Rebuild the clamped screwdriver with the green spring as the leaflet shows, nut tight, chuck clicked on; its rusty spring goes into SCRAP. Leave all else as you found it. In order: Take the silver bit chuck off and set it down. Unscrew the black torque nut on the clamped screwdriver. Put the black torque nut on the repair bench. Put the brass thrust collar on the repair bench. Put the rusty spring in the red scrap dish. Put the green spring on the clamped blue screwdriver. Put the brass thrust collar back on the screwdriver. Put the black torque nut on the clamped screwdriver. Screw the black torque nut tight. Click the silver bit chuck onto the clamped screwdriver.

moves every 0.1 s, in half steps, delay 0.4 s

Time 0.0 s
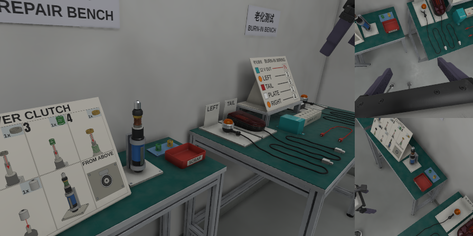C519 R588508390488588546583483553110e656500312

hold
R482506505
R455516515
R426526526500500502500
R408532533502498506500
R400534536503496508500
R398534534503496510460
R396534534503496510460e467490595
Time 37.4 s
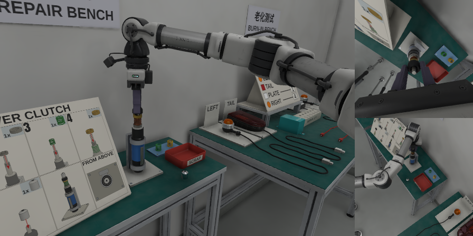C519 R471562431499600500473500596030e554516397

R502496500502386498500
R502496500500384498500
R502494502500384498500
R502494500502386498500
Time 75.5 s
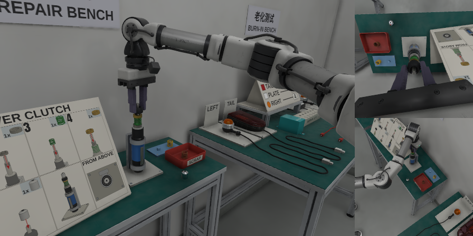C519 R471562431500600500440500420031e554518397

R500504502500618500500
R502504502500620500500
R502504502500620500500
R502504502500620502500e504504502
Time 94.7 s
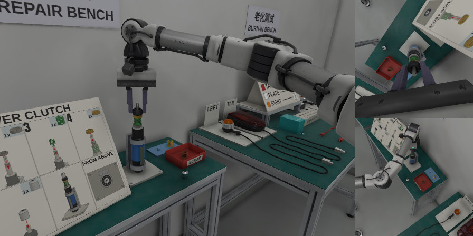C519 R471563430500600500401500511030e554518396

R504500502500618502500
R506500502502618500500
R506500500502618500500
R506500500500618500500e502500502
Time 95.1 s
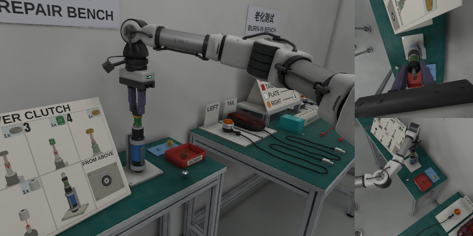C519 R471563431500600499444501583030e553516396

R506500500500618498500
R506500498500618498500
R506500498500618500500
R506500498500618500500
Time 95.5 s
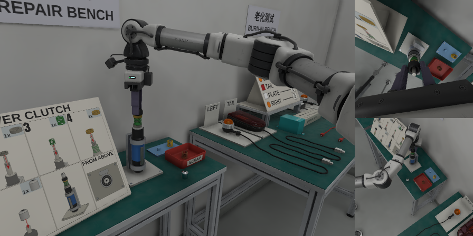C519 R471563431499600500528500596030e554516396

R506500496498618500500
R506500496498616500500
R504500496498616500500
R504500496498618500500
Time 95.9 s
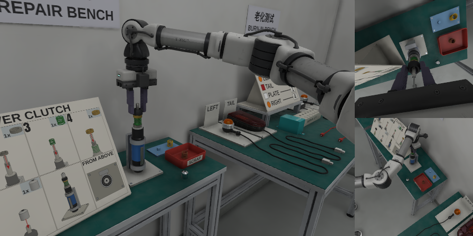C519 R471563431499600501592500540030e554514396

R502500496498618502500
R502500496498618502500
R502500498500610502511
R502500498500568500500
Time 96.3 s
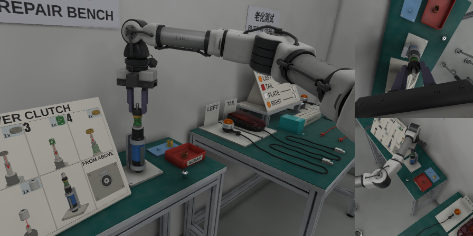C519 R471563431500600501590500456030e554512396

R500500498500524500500
R500500498
hold
hold
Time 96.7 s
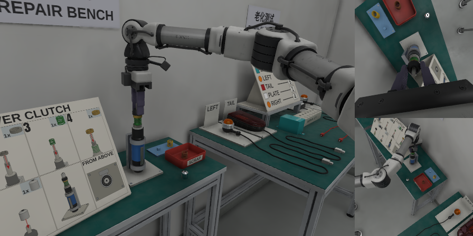C519 R471564431500600500538500407034e554510395

hold
R500500500500452500500
R500500500500404500500e500516504
R500500500500384500500
R500502500500382498500
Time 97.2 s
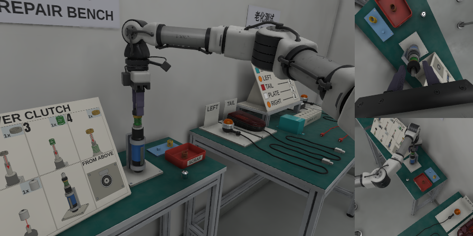C519 R471564431500600500536500407041e554510395

R500500500500382498500
R500500500500384500500
R500500500500384500500
R500500500500382498500
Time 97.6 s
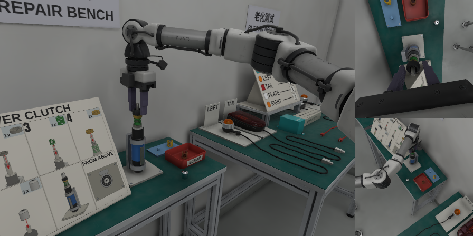C519 R471564431500600500586500450041e555513396

R498500500500382498500
R500500500500382500500
R500500500500382500500
R500500500500384498500
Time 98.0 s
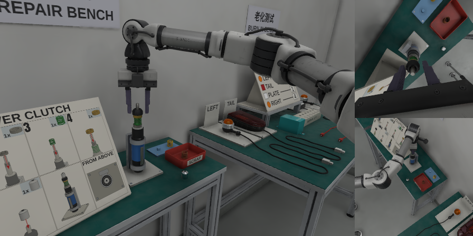C519 R471563431500600500594500533041e554514396

R498500498500384498500
R500500500498382500500
R502500500498382500500
R500502500500384500500
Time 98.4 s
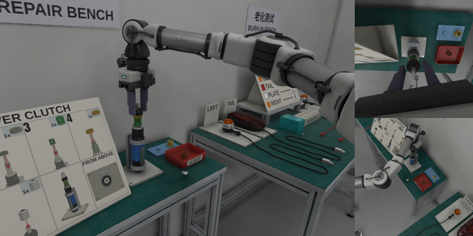C519 R471563431500600500535500594041e554516396

R500500500500384500500
R500500500500382498500
R500500500500382498500
R498500500500382500500
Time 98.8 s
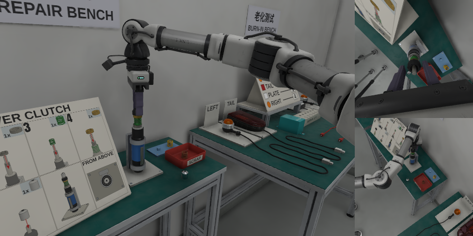C519 R471563431500600500451500587041e554517396

R500500500500382500500
R500500500500384498500
R500500500500384498500
R500500500500390500460
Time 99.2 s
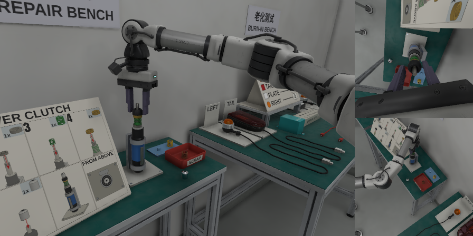C519 R471564431500600500402500518041e554518397

R502500500500430500500
R500500500
R498500500500496500500
hold
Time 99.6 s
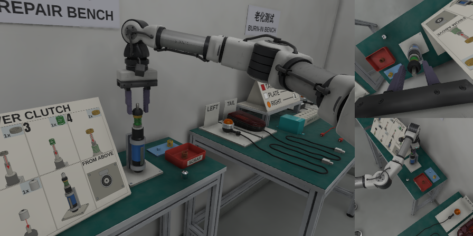C519 R471564431500600500422500437041e554518397

hold
hold
hold
R500500502500546500500
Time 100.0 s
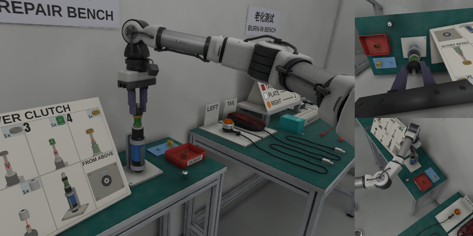C519 R471564431500600500437500422031e554518397

R500500502500592500500
R500500502500610500500
R500500502500610500500e500504500
R500500502500612500500
R502500502502612500500
R502500502502612500500
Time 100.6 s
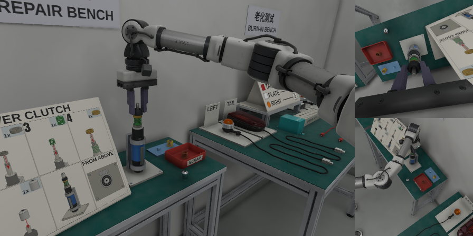C519 R471564431500600500411500455031e554518396

R504500502502612502500
R504500502502612502500
R504500502500612500500
R504500502500612500500
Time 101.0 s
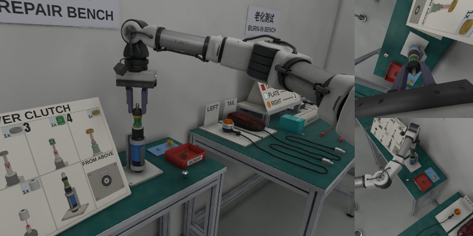C519 R471564430500600500406500534031e553518396

R506500502500612500500
R506500500500612500500
R506500500500612500500
R506500500500612498500
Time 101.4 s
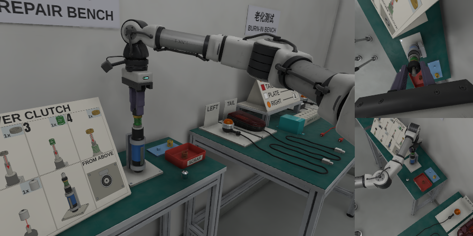C519 R471564431500600500460500592031e554517396

R506500498500612498500
R506500498500612500500
R506500498498612500500e504498500
R506500496498612500500
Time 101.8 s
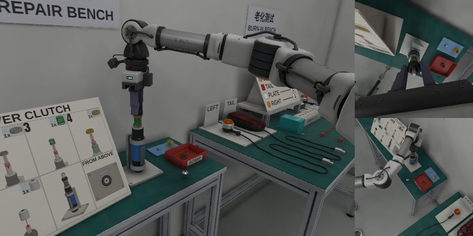C519 R471564431499600500540500592031e554515396

R506500496498608500500
R504500496498598500500
R504500496498586500500
R504500496498580500500
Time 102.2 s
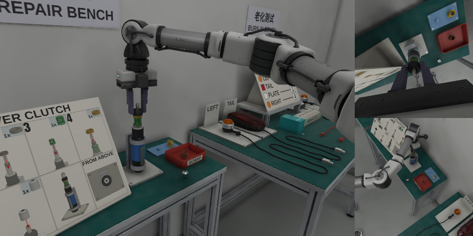C519 R471564431500600501594500534031e554514396

R502500496498580502500
R502500496498582502500
R502500498500582500500
R504500500500582498500e500502500
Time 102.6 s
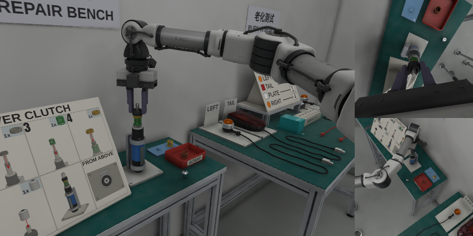C519 R471564431500600501594500467031e554513396

R504500500500576500500
R504500500498550500500
hold
R502500498
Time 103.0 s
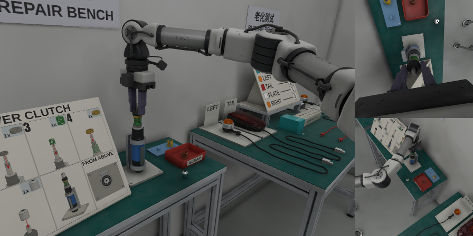C519 R471564431500600500562500421032e554512396

hold
R502500498500504500513
hold
hold
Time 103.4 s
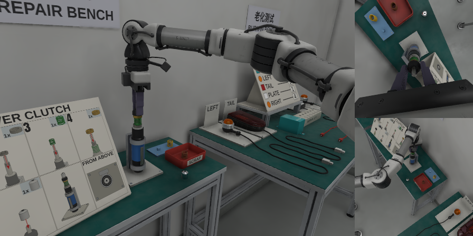C519 R471564431500600500538500407031e554512396

hold
hold
R500500500
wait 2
R500470500500496500500
